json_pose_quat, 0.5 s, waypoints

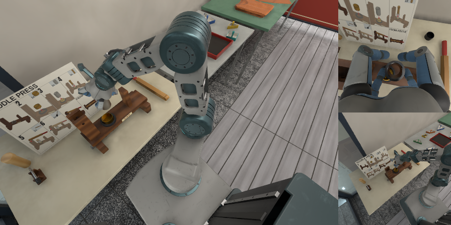R 563 65 243, 60 21 -78, -28 -85 -44, 61, tips 0 -31 153, 24 0 151, 0 49 157, -47 0 157. Base. Camera -7 117 791, 41 -36 -83, -66 -75 0
{"arm": {"position": [0.563, 0.065, 0.243], "rotation": [0.177, -0.919, 0.208, -0.284], "gripper": 0.061, "thumb": [0.000, -0.031, 0.153], "index": [0.024, 0.000, 0.151], "middle": [0.000, 0.049, 0.157], "ring": [-0.047, 0.000, 0.157]}, "base": [0.000, 0.000, 0.000]}

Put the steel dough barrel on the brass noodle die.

{"arm": {"position": [0.530, 0.093, 0.216], "rotation": [0.174, -0.918, 0.216, -0.282], "gripper": 0.046, "index": [0.024, 0.000, 0.152], "middle": [0.000, 0.023, 0.149], "ring": [-0.021, 0.000, 0.150]}}
